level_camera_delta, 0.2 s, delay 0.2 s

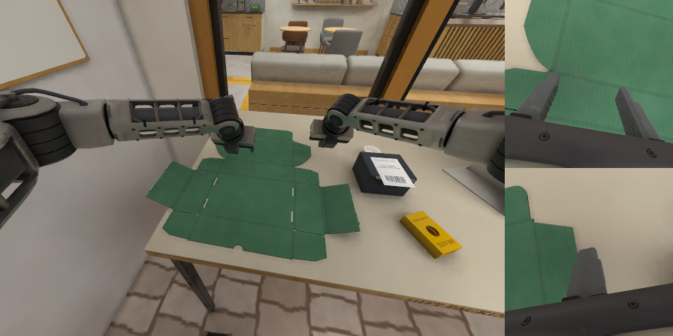R 238 380 532, 10 83 54, 98 0 -18, 0. L -39 360 485, 10 81 58, 98 0 -18, 69. Base. Head 5 43. Camera 443, 0 68 73, 100 0 0

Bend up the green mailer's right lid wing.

R503512517501500500500 L519533549504500499500 B500500500 E500500
